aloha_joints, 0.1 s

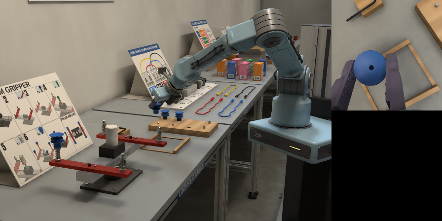R joints -31 57 -70 120 -110 -18 6, 511 -247 127, 16 -67 -73, -97 -24 0, 37. Torso joints 505. Base. Camera 1389 1082 511, -55 -80 -25, -83 56 1
[-0.543, 0.992, -1.217, 2.086, -1.915, -0.307, 0.103, 0.52, 0.505, 0.000, 0.000, 0.000]

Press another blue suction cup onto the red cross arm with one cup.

[-0.627, 1.027, -1.251, 2.003, -1.944, -0.379, 0.165, 0.39, 0.505, 0.000, 0.000, 0.000]
